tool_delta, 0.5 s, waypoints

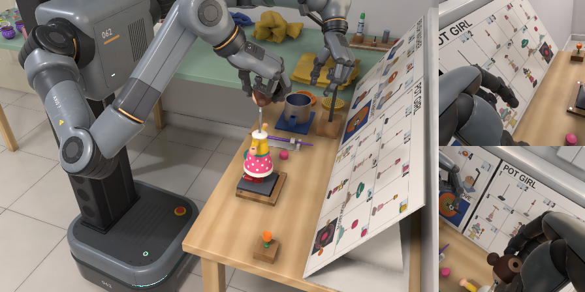R 81 408 727, 5 97 24, 97 1 -23, 37, tips 17 19 124, 26 72 125, 6 73 124, -14 42 56. L 251 489 898, -35 92 -17, -44 0 90, 30, tips 17 -14 124, 26 -78 125, 6 -44 75, -13 -41 66. Base. Camera 680, -2 60 80, 100 3 0

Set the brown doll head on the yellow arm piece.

R506497505501500498485t501516497i499491498m500493498r500500500 L500500500500500500501t500500500i500500500m500500500r500500500 B500500500
